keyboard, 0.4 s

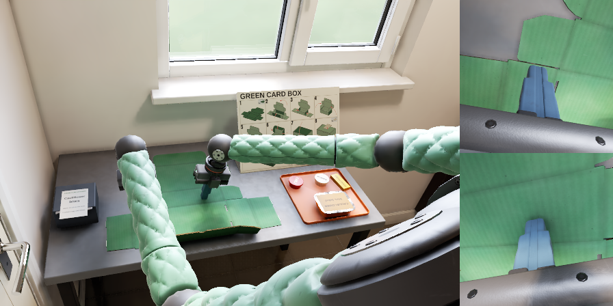R -7 910 910, -21 98 -3, 94 21 26, 0. L -204 862 838, 6 99 13, 96 -9 26, 0. Base. Camera 926, 5 62 78, 100 -9 0

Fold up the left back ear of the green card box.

R> f7 L> a5 f9 w7
